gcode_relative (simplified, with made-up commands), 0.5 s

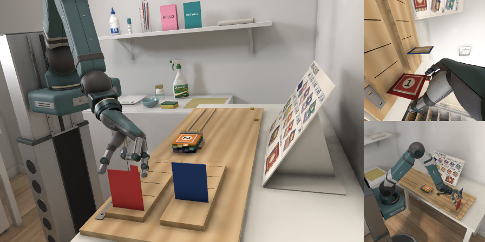R 555 -254 124, 17 -61 -77, 97 25 1, 62, tips 15 -6 124, 15 99 125, 6 44 74. Base. Camera 992 -650 414, -53 79 -31, 84 53 -9

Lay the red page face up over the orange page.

G91 G1 X-0.6 Y0.8 Z-1.8 A0.0 B0.0 C0.0 S61.8
